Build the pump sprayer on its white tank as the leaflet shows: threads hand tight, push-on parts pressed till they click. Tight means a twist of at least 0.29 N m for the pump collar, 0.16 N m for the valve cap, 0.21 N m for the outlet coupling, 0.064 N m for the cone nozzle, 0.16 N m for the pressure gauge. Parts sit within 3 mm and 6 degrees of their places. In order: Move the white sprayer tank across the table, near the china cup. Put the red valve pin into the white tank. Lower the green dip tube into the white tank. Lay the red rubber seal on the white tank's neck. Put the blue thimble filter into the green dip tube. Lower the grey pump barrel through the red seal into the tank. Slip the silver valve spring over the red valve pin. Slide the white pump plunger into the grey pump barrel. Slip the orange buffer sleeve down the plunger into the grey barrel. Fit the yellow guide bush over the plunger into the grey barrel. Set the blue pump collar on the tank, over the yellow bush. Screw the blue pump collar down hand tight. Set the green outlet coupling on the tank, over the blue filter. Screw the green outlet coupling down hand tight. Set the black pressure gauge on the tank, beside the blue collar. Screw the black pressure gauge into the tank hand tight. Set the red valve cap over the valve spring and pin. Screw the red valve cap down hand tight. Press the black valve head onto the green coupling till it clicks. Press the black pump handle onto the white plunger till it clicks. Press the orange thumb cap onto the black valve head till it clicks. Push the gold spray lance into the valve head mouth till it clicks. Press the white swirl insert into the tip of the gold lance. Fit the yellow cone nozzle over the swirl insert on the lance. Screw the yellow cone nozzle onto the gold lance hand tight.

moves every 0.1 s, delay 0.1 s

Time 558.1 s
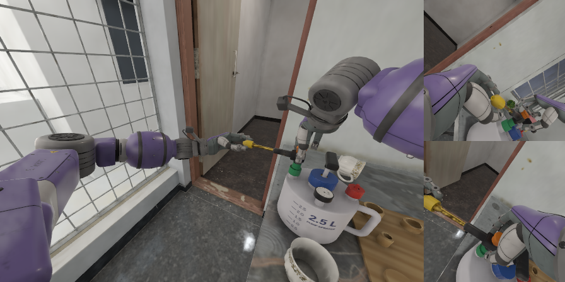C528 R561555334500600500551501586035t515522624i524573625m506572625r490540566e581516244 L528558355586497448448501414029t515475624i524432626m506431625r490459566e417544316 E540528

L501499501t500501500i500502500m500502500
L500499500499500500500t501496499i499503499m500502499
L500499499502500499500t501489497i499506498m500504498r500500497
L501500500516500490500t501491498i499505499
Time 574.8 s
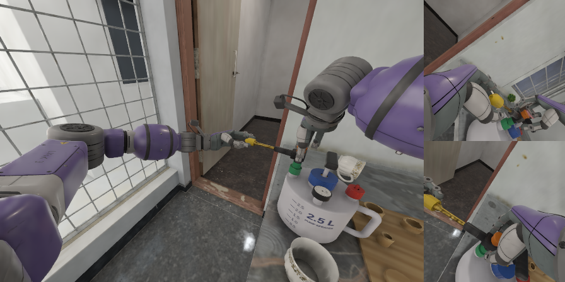C528 R562555335500600500557500582035t515522624i524573625m506572625r490540566e579515246 L531557357582498443443489418031t515476625i524430626m507430625r490460566e422539319 E540528

L500500500496500503500
hold
hold
L502500504500502499500t500496500i500504500m500503500
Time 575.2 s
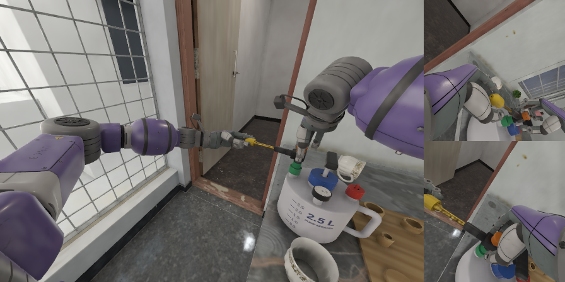C528 R562555335500600500557500582035t515522624i524573625m506572625r490540566e579515246 L531557357583499444445477420031t515476625i524430626m507430625r490460566e421536319 E540528

L503500507500504499500t500494500i500506500m500505500
L503500504500503500500i500506500m500505500
L501500501t500498500i500505500m500505500
Lt500497499i499502499m500501499
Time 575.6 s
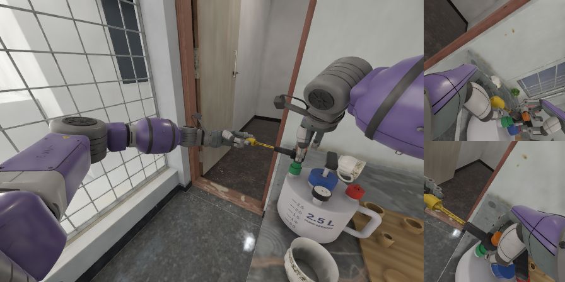C528 R562555335500600500557500582035t515522624i524573625m506572625r490540566e579515246 L531557359581498441442477422022t515472625i524435626m507435625r490460566e424536321 E540528

L500500500502500499500t501491497i499504498m500502498r500500498
L501500500514500490500t501487496i499505498m500503498r500500497e502509500
L501500500527500480500t501489497m500504499
L501500501536499473500t501489497i499507498r500500497
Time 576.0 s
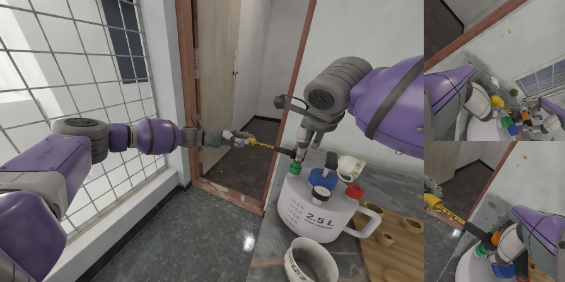C528 R562555335500600500557500582035t515522624i524573625m506572625r490540566e579515246 L532557359580499440441488421018t515469624i524436625m507436624r490460564e425538321 E540528

L501500501541499469500t501488497i499508498m499505499r500500497
L501500501543499467500t501486496m499506498
L501500501542499467500t501485496r500499497
L501501500537499470500i498509498m500506498
